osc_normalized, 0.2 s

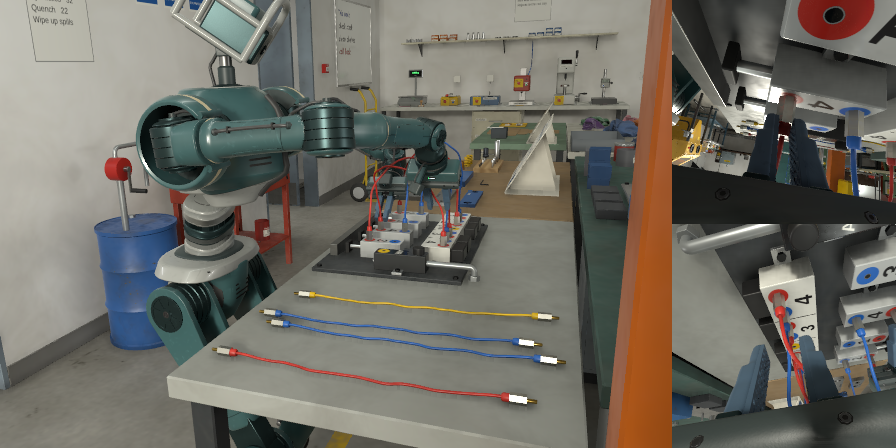R 468 150 165, 2 56 -83, -100 2 -1, 28. L 286 307 86, 1 -76 -65, 100 0 2, 11. Base. Camera 704 -1136 469, -34 90 -26, 94 35 -3

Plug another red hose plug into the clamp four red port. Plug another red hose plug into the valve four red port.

[0.000, 0.000, 0.000, 0.000, 0.000, 0.000, 0.49, 0.006, 0.001, 0.108, 0.000, 0.000, 0.000, 1.00, 0.000, 0.000, 0.000]
